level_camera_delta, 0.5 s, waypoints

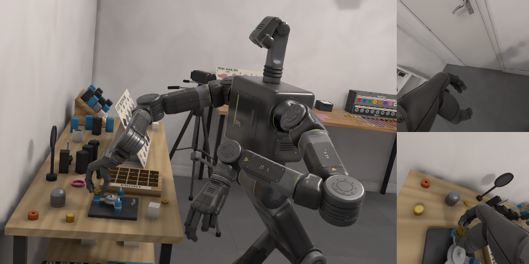R -258 622 1320, 0 100 0, -91 0 41, 24, tips 15 27 124, 24 66 126, 6 66 125, -10 43 55, -22 42 51. L 78 557 1006, 0 100 0, 50 0 86, 45, tips 15 -17 124, 24 -77 126, 7 -76 126, -10 -40 66, -22 -39 60. Base. Camera 690, 4 27 96, 99 -14 0

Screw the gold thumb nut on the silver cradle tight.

R501500501500377500505t500498500i500503500m500502500r500497506l500499504 L500500501500500500501t500500500i500501499m500500499r500500500l500500500 B500500500
